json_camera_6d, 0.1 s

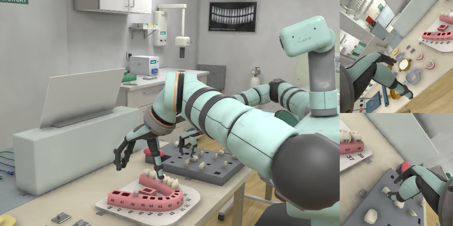R 67 160 1396, -2 97 23, -85 -14 51, 17, tips 12 18 104, 13 60 105, 6 36 62. L -62 119 752, -2 97 23, 86 14 -50, 81, tips 13 10 103, 18 -89 104, 3 -90 105. Base. Camera 556, 2 -97 -23
{"right": {"position": [0.067, 0.160, 1.396], "rotation": [-0.530, 0.179, -0.829, -0.848, -0.139, 0.512], "gripper": 0.017, "thumb": [0.012, 0.018, 0.104], "index": [0.013, 0.060, 0.105], "middle": [0.006, 0.036, 0.062]}, "left": {"position": [-0.062, 0.119, 0.752], "rotation": [0.516, -0.183, 0.837, 0.856, 0.138, -0.497], "gripper": 0.081, "thumb": [0.013, 0.010, 0.103], "index": [0.018, -0.089, 0.104], "middle": [0.003, -0.090, 0.105]}, "base": [0.000, 0.000, 0.000]}

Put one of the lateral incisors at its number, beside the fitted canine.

{"right": {"position": [0.067, 0.164, 1.397], "rotation": [-0.530, 0.178, -0.829, -0.848, -0.139, 0.512], "gripper": 0.017, "thumb": [0.013, 0.019, 0.104], "index": [0.013, 0.059, 0.105], "middle": [0.006, 0.036, 0.062]}, "left": {"position": [-0.062, 0.119, 0.752], "rotation": [0.516, -0.184, 0.837, 0.857, 0.138, -0.497], "gripper": 0.081, "thumb": [0.013, 0.010, 0.103], "index": [0.018, -0.089, 0.104], "middle": [0.003, -0.090, 0.105]}, "base": [0.000, 0.000, 0.000]}
